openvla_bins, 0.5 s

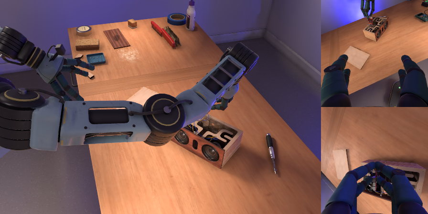R 171 -20 1029, -18 48 86, 73 65 -21, 0, tips 19 -4 132, 19 7 132, -19 10 131, -19 -13 131. L -232 -64 948, 75 48 45, -9 76 -65, 112, tips 19 66 131, 19 -66 131, -19 -66 131, -19 66 131. Camera 779, 2 -77 -64

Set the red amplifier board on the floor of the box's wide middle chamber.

128 129 129 128 128 128 1 128 128 128 128 128 128 128 128 128 128 128 128 128 128 128 128 128 128 255 128 128 128 128 128 128 128 128 128 128 128 128
